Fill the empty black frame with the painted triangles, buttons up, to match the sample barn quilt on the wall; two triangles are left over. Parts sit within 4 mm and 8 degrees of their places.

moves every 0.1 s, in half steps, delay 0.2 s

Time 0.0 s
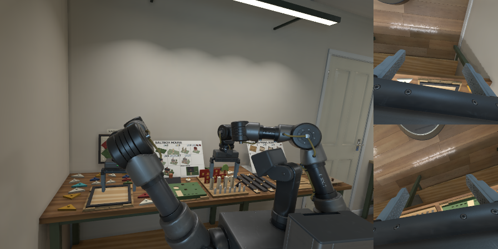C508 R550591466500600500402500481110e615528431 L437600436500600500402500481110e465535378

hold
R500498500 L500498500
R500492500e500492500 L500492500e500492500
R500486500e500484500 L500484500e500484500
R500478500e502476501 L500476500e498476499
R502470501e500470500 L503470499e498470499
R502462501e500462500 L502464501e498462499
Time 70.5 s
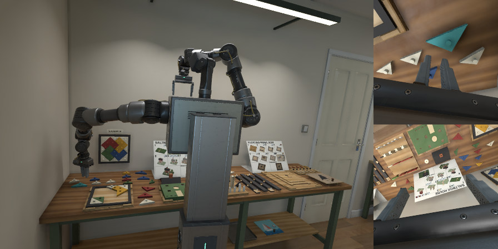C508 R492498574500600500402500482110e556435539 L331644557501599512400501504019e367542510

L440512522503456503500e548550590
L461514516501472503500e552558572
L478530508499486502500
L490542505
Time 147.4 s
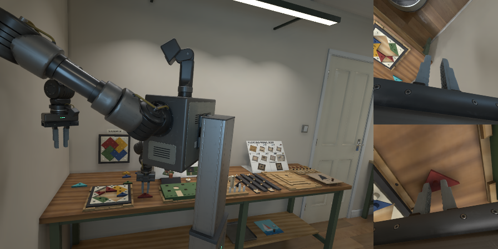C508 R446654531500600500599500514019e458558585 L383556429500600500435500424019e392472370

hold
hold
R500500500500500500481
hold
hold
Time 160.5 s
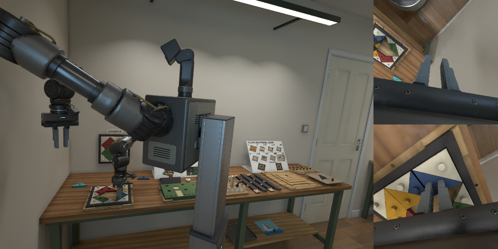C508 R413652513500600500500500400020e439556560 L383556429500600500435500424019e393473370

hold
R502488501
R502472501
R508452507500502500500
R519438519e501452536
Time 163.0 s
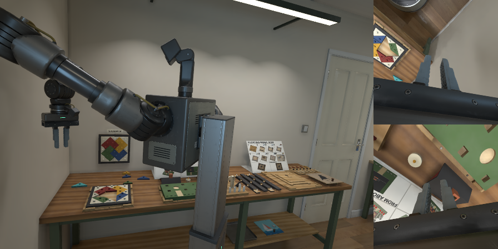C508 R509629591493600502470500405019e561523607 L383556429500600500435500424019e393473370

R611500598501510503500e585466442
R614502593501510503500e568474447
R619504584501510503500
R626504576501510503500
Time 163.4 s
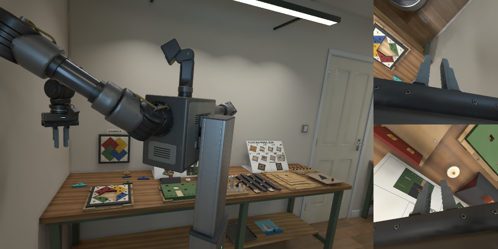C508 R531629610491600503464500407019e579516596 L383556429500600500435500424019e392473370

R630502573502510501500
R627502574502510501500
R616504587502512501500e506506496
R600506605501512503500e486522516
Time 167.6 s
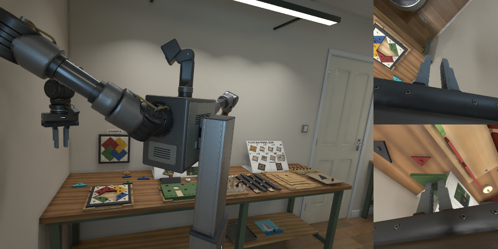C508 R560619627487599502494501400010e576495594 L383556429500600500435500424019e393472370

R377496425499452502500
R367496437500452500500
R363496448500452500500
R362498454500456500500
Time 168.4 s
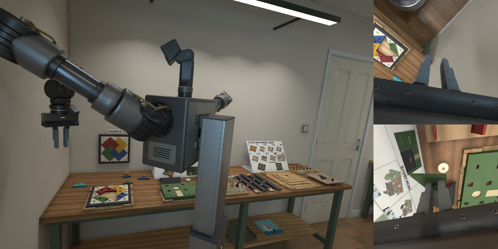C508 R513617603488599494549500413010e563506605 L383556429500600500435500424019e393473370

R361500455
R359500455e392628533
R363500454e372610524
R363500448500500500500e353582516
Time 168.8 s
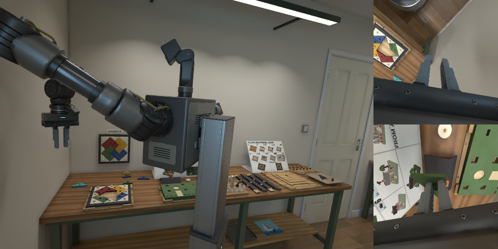C508 R483617593488599492554500416010e546530613 L383556429500600500435500424019e393472370

R367502438e343552509
R372500428e339522501
R380500418e336498491
R387500409e337478481
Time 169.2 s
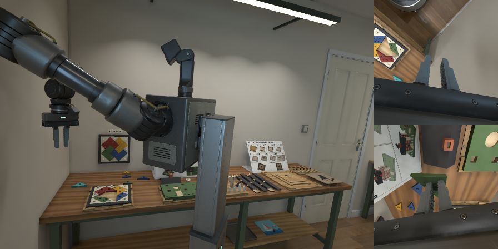C508 R460617584488599492554500416010e517541615 L383556429500600500435500424019e393472370

R393502403e341462472
R396502400e341454457
R398502401e348458443
R397502398e357476429
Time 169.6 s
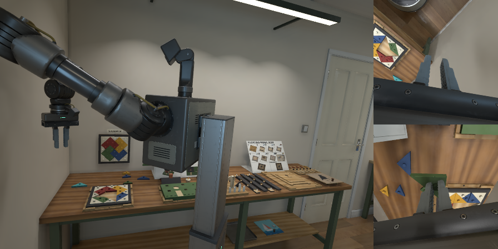C508 R435618564488599492554500416010e485535609 L383557429500600500435500424019e393472370

R396502395e369494418
R398504396e378486411
R397504398e386488400
R396528400e398510394
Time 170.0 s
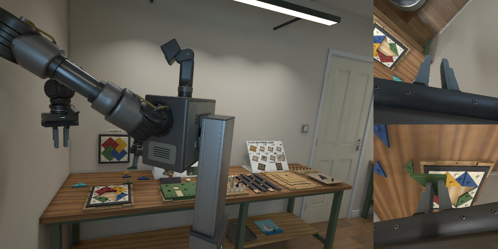C508 R417618546489599492554500416010e458532594 L383556429500600500435500424019e392472370

R399566399e412550384
R405594405e429578379
R416598417
R438584439
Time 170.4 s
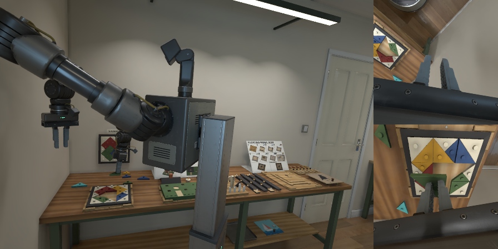C508 R395629524489599492554499416010e440538571 L383556429500600500435500424019e393472370

R460572461
R481554481
R496540494
R500524500
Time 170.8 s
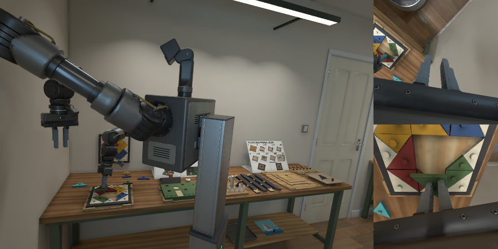C508 R385642515489599492554500416010e435549556 L382557429500600500435500424019e392472370

R501512503
hold
hold
hold
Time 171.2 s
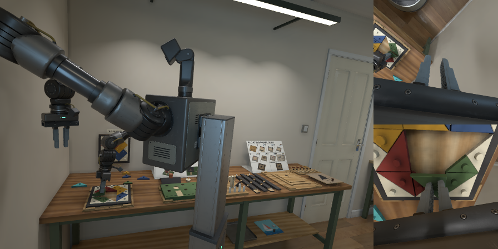C508 R385647515488599492554500416010e435551555 L383556429500600500435500424019e392472370

hold
R500504500500498500500
R500510500
R502514501
R502514501
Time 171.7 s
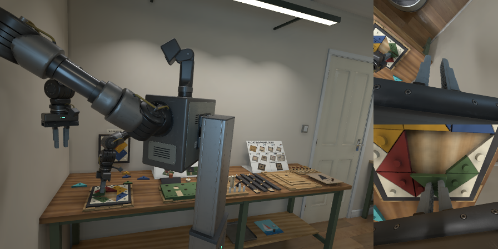C508 R385647515488599492555500416010e435551555 L383556429500600500435500424019e392472370

R501512498
R497510497
R495510496
R497508497
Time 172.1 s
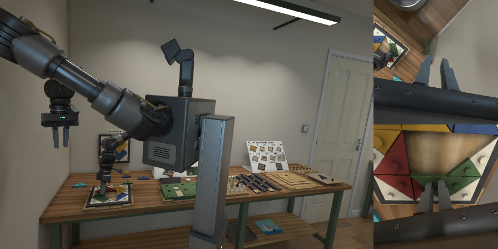C508 R385650515488599492555500416010e436553554 L383556429500600500435500424019e392472370

R499506497
hold
hold
hold
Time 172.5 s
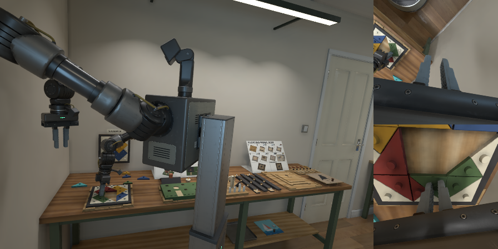C508 R385651514488599492555500416010e435554552 L383556429500600500435500424019e392472370

R502500501500500500510
R502500501500500500509
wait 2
R500494500
R500478500
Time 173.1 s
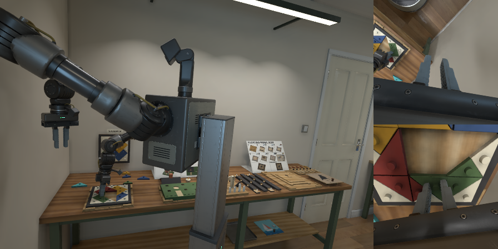C508 R385651514488599492555500416019e436554552 L383556429500600500435500424019e392472370

R503466505500498500500
R509468518500492500500
R521478537503484499500
R536486563503474497500e519470561
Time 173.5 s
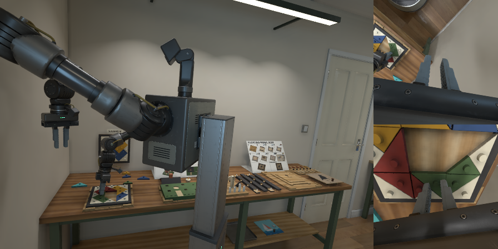C508 R385647515488599492556500417019e436551556 L383557429500600500435500424019e392472370

R549488586503466497500
R560490604504460495500
R566490613504454495500
R567492615504452495500
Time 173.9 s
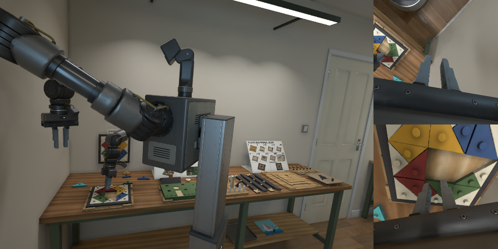C508 R394644530492599492573501431019e441545570 L383557429500600500435500424019e393472370

R567496615504452495500e554466579
R567498615505454497500e554466573
R566500617505454497500
R566504617505452497500
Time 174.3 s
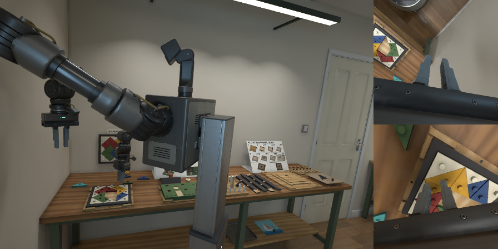C508 R405643550496600493589500454019e451539586 L383556429500600500435500424019e393472370

R566506617505452497500
R566508617507452498500
R562510610506456500500
R555510599506460500500e559498539
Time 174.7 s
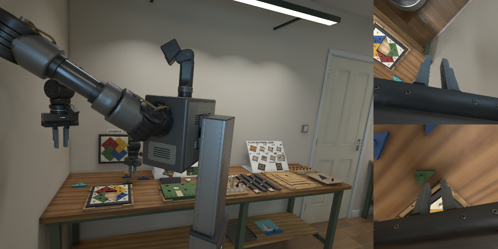C508 R418644573499600496599500485019e463535597 L383556429500600500435500424019e393473370

R543510580504468499500
R528512554504478499500
R520522530502488501500
R506534513
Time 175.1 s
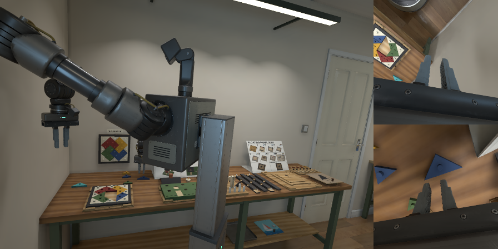C508 R428646591500600499599500510019e473535603 L383556429500600500435500424019e392472370

R501544503500498500500e496538492
R501542498e499540491
R500528500e502530494
R499512502
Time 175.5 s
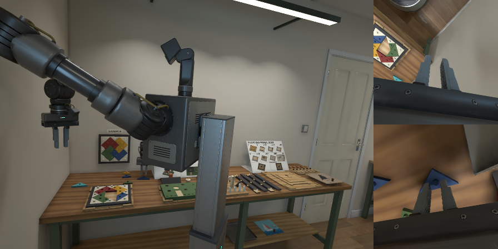C508 R430653593500600500599500514019e473541602 L383557429500600500435500424019e393473370

hold
R500500500
hold
R500500500500500500481
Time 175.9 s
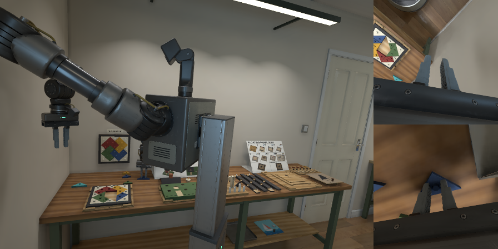C508 R429655594500600500599500514019e473543602 L383556429500600500435500424019e392472370

hold
hold
hold
hold
hold
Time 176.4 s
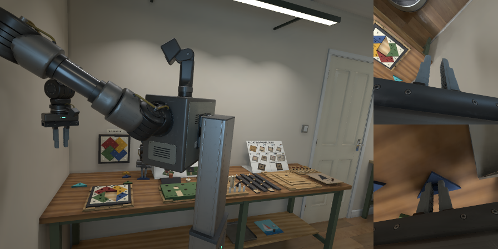C508 R429655594500600500599500514010e473543602 L383556429500600500435500424019e392472370

hold
R500486500
R501470498
R496448488500504500500
R492436468500508500500
R481440439500514500500
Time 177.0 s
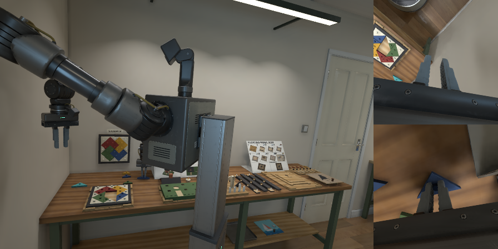C508 R429650593500600500599500513010e474540603 L383556429500600500435500424019e392472370

R472460408500520500500
R462478382501526498500
R456486367501530498500e425508447
R455490358498532499500e418512437
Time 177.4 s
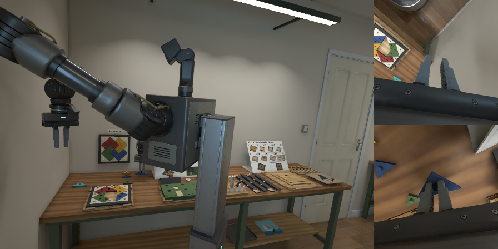C508 R425641580499600500600501503010e469537601 L383556429500600500435500424019e392472370

R455494356498532499500e419516428
R457498359498532499500
R455502358500532500500
R454506360500532500500
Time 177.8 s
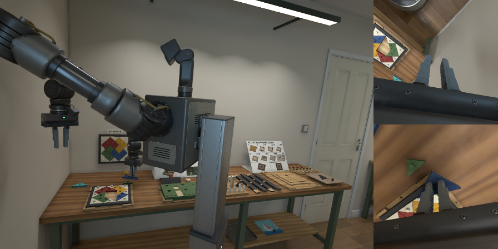C508 R417640553500600500598500482010e453540587 L383557429500600500435500424019e393473370

R455510358500530500500
R458510372500528500500e441524394
R465510389499524502500e452518404
R476512420499518502500
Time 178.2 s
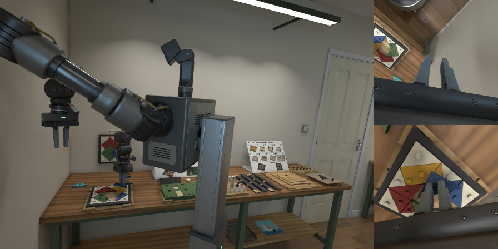C508 R408641526500600500592500462010e439546566 L383556429500600500435500424019e393472370

R485518451499512502500
R493522477
R496524492
R500518500500500500500
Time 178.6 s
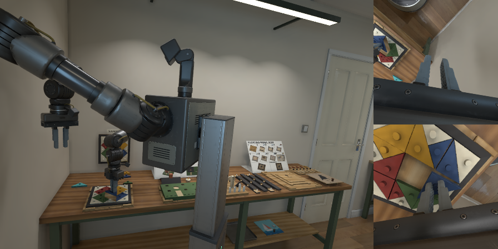C508 R403644511500600500587500451010e435549555 L383557429500600500435500424019e393473370

hold
hold
hold
hold
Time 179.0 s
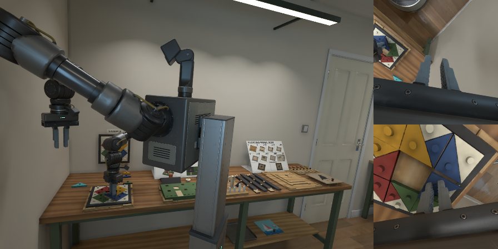C508 R403647511500600500587500451010e435551554 L383556429500600500435500424019e393473370

R500502500
R503506499
R503510497
R503512499
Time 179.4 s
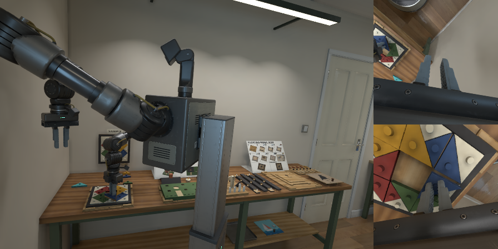C508 R403648511500600500587500451010e435551554 L383556429500600500435500424019e393473370

R500512500
R502512501
R501512498
R501512498
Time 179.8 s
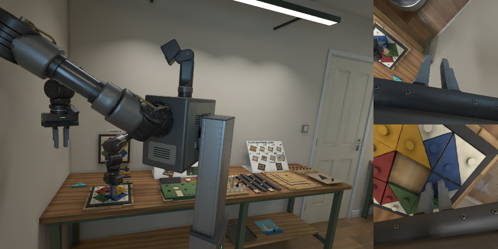C508 R403650510500600500587500451010e435553554 L383556429500600500435500424019e393473370

R501508498
hold
hold
R500500500
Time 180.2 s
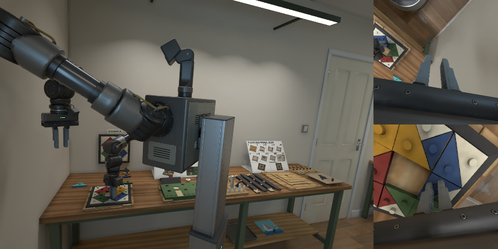C508 R403652510500600500587500451010e436554553 L383556429500600500435500424019e393473370

hold
hold
R500500500500500500510
R500500500500500500509
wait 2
R502492501
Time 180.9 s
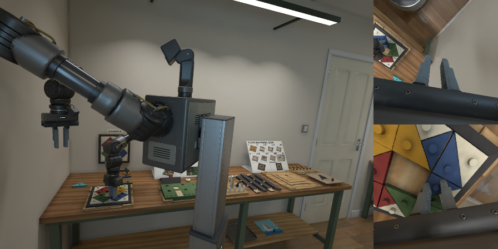C508 R403652510500600500587500451020e436554553 L383556429500600500435500424019e393473370

R502476501
R507456504500504500500
R521440511500508500500e501460534
R542426525500516500500e505440554
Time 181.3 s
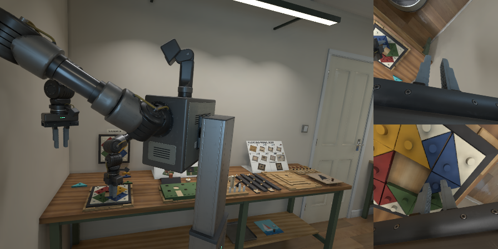C508 R404648510500600500587500450019e435552555 L383557429500600500435500424019e393473370

R571418547500528500500e514420577
R594428565501538498500e530426592
R609456583499544497500e554456604
R614482595499546497500
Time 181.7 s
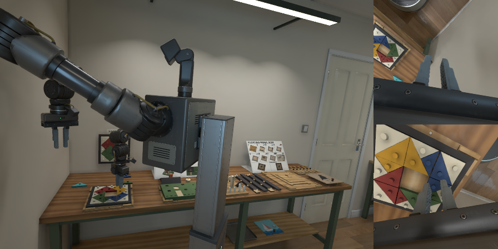C508 R416633518499600500577501437019e438538568 L383557429500600500435500424019e393472370

R612494605499548497500
R610496606501548498500
R608496606501550498500
R609496602500550500500e623492594
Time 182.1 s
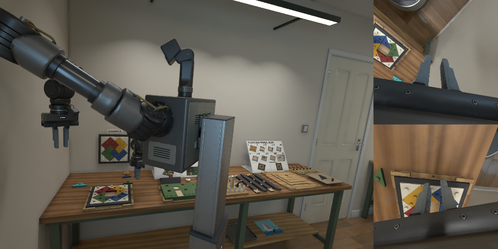C508 R437630537499600500553500415019e455537590 L383556429500600500435500424019e393473370

R611496603500550500500e638488591
R612498601500548500500e650486580
R614498595499548497500
R620500589499548497500
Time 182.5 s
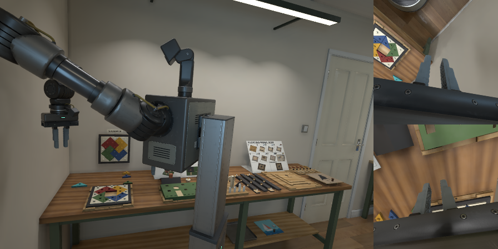C508 R458629557499600500522500403019e481535608 L383556429500600500435500424019e392472370

R624500582500548500500
R628498577500548500500
R630498573500548500500
R631500574501550498500
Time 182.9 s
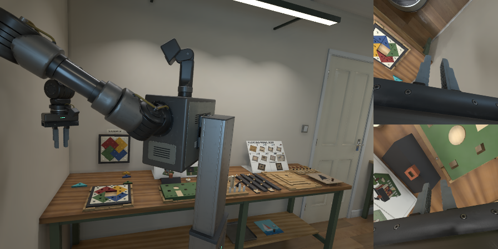C508 R482629574499600500490499401019e517532616 L383557429500600500435500424019e392472370

R628502577501548498500
R627502581500548500500
R623502586500550500500
R623502588502550501500e634464433
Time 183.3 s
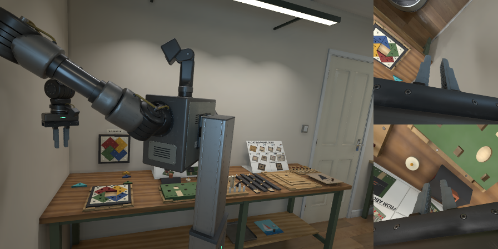C508 R510629591500600499454499411019e554525610 L383556429500600500435500424019e392472370

R623502588502548501500e610472436
R624504582500548500500e593478436
R626504578500548500500e572480444
R626504576500548500500e556486451
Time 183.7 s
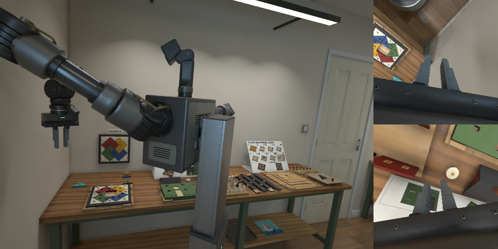C508 R532630606499600500431499428019e577519597 L383556429500600500435500424019e393472370

R628504579501550498500e542490461
R619506586501550498500e524498479
R607506601501548498500e499508502
R586518609500546500500
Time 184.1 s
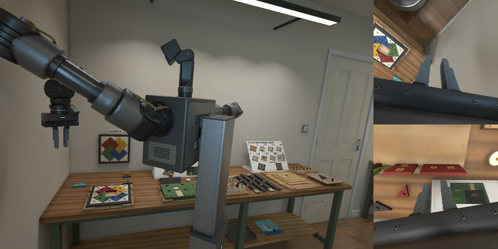C508 R556631621500600500411499455019e585517590 L383556429500600500435500424019e393472370

R555540607500540500500
R527554589503530499500
R508552558503518499500
R502544532503510499500
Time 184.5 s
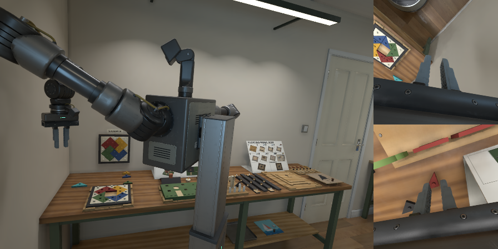C508 R569637641499600499402499481019e577523597 L383556429500600500435500424019e393473370

R499538516e446510537
R499536515503504499500e428500545
R500544506e418508544
R497554501
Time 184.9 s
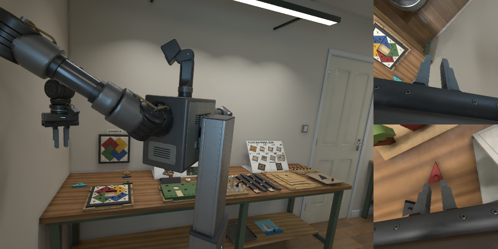C508 R569645646500600500401500486019e565526605 L383556429500600500435500424019e393472370

R497550497
R499538496
R501518498500500500500
R501506498
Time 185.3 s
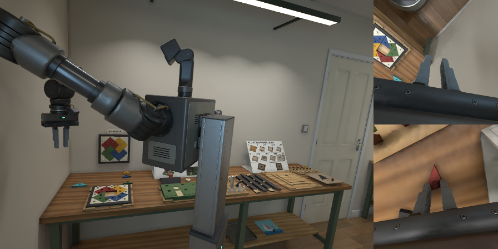C508 R569655646500600500401500486019e553532610 L383557429500600500435500424019e392472370

hold
hold
hold
R499502502500500500481
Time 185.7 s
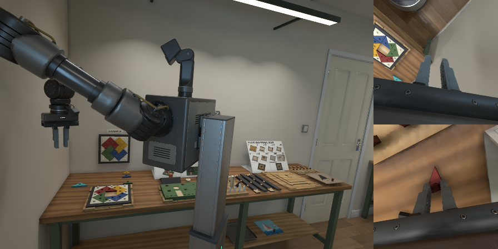C508 R569655646500600500401500487019e552533610 L383557429500600500435500424019e392472370

hold
hold
hold
hold
